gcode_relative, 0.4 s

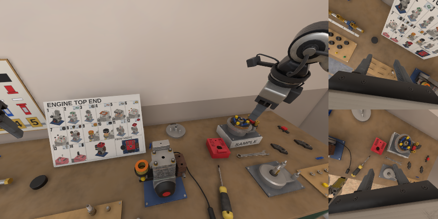R 409 -362 317, 28 -11 -95, 54 -80 25, 53. L 410 361 313, 28 11 -95, 32 -95 -1, 62. Base. Camera 128 -14 543, 82 -13 -55, -16 -99 0

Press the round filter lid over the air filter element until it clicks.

T2 G91 G1 X4.7 Y6.8 Z-11.5 A0.0 B0.0 C0.2 S61.8
